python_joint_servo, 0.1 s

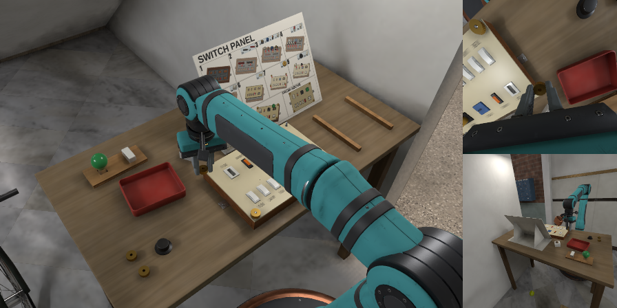R joints 16 -18 118 1 80 17, 455 -107 944, 0 1 -100, 55 84 1, 24. Base. Camera -13 387 1710, 42 -55 -72, -78 -62 2
arm.servo_j([0.273, -0.311, 2.057, 0.012, 1.401, 0.302])
arm.gripper.move(0.024)
base.move(0.000, 0.000, 0.000)

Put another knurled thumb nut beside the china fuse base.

arm.servo_j([0.349, -0.251, 2.041, 0.003, 1.351, 0.070])
arm.gripper.move(0.015)
